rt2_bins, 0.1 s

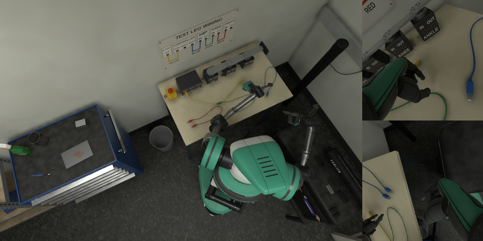R 522 -156 132, 24 86 -45, 22 -50 -84, 12, tips 15 27 125, 15 67 126, 7 43 74, -10 40 66, -21 39 59. L 643 118 44, 6 -8 -99, -69 -73 2, 12, tips 15 -28 125, 15 -66 125, 6 -44 74, -10 -40 66, -22 -39 59. Base. Camera -218 203 1620, 27 18 -95, 40 -92 -6

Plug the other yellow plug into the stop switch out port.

0 128 128 128 128 128 128 221 128 128 128 128 128 128 128 128 128 128 128 128 128 128 128 132 144 131 128 126 139 222 128 128 128 128 128 128 128 128 128 128 128 128 128 128 128 128 128 128
